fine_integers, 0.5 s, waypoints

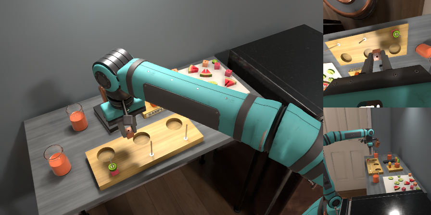R 438 303 1035, 1 -1 -100, -22 97 -1, 22. Base. Camera -83 330 1625, 69 -18 -70, -29 -96 -5
43790,30334,103472,-3551,31162,-119,2208,0,0,0

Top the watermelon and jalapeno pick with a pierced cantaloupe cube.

40207,37764,104828,-3226,31273,-35,1958,-16,1,0
